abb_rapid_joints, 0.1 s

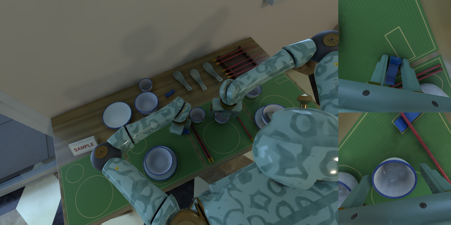R joints 132 26 -117 121 122 -78 140, 455 -92 39, 1 -1 -100, -49 -87 0, 94. L joints 108 33 -95 115 -125 102 97, 484 107 14, 0 0 -100, 72 -69 0, 26. Torso joints 135. Base. Camera 212 209 784, 44 -10 -89, -40 -91 -9
T_ROB_R: MoveAbsJ [132.4,26.0,-116.7,121.0,121.9,-78.5,139.9], vmax, fine, tool0;
T_ROB_R: g_MoveTo 94.0;
T_ROB_L: MoveAbsJ [108.4,33.2,-95.4,115.5,-125.4,102.3,97.0], vmax, fine, tool0;
T_ROB_L: g_MoveTo 26.0;
Set_torso [134.6];
Set_base [0.0,0.0,0.0];

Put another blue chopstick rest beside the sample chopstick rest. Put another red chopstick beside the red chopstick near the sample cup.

T_ROB_R: MoveAbsJ [132.4,26.1,-116.7,121.0,121.9,-78.5,139.9], vmax, fine, tool0;
Set_base [-0.2,0.0,0.0];
